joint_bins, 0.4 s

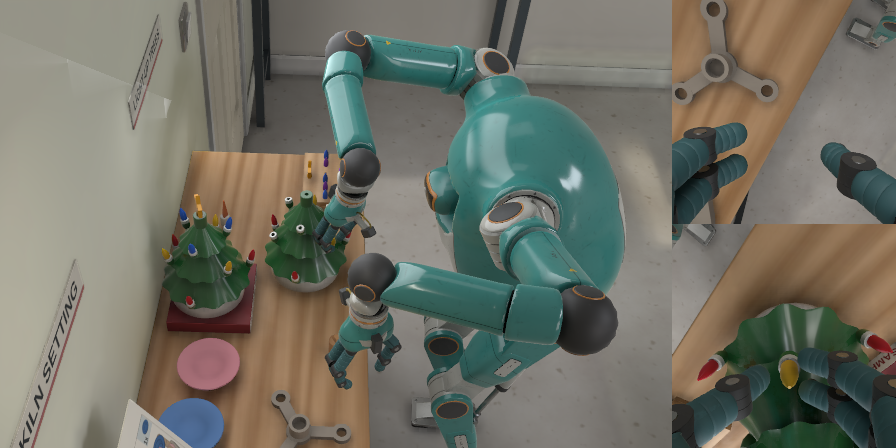R joints 127 20 -85 97 99 -89 59, 379 90 142, 17 -17 -97, 74 68 1, 18, tips 0 -18 146, 12 17 147, -12 17 147. L joints 80 124 -58 120 -66 84 -135, 328 452 200, 0 0 -100, -91 -42 0, 48, tips 0 33 146, 12 -32 147, -12 -32 147. Torso joints 437. Base. Camera 402 1207 1282, -2 -71 -70, -100 -2 4

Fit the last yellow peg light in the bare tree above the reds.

136 131 138 126 139 118 125 37 128 128 128 128 128 128 128 128 128 128 128 128 128 128 128 128 96 128 128 128 128 128 128 128 128 128 128 128 128 128
